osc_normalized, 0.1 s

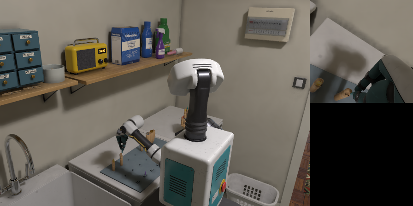R 598 -352 980, 0 0 -100, 99 -16 0, 0, tips 15 39 125, 17 50 125, 7 45 63, -10 42 56, -22 41 51. Base. Camera -276 630 1761, 52 -78 -35, -83 -56 3

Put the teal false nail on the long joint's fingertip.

[0.000, 0.000, 0.000, 0.000, 0.000, 0.000, 1.00, 0.000, 0.000, 0.000, 0.000, 0.000, 0.000, 0.000, 0.000, 0.000, 0.000, 0.000, 0.000, 0.000, 0.000, 0.000, 0.000, 0.000, 0.000]
